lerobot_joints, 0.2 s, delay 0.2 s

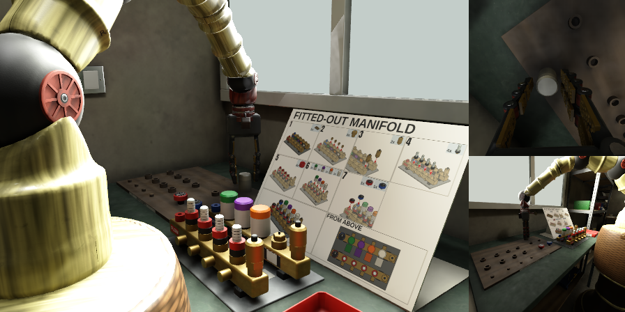R joints -49 43 24 60 0 53 -25, 512 559 909, 0 0 -100, -96 27 0, 50. Torso joints 262. Base. Camera 104 -442 1215, 34 91 -22, 93 -36 -3
{"j1.pos": -49.3, "j2.pos": 43.1, "j3.pos": 23.8, "j4.pos": 59.9, "j5.pos": -0.2, "j6.pos": 52.9, "j7.pos": -24.8, "grip.pos": 38, "t1.pos": 261.7, "forward.pos": 0.0, "left.pos": 0.0, "turn_left.pos": 0.0}

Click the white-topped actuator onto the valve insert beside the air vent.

{"j1.pos": -49.3, "j2.pos": 43.3, "j3.pos": 23.7, "j4.pos": 59.7, "j5.pos": -0.2, "j6.pos": 53.2, "j7.pos": -24.8, "grip.pos": 20, "t1.pos": 261.7, "forward.pos": 0.0, "left.pos": -0.1, "turn_left.pos": 0.0}
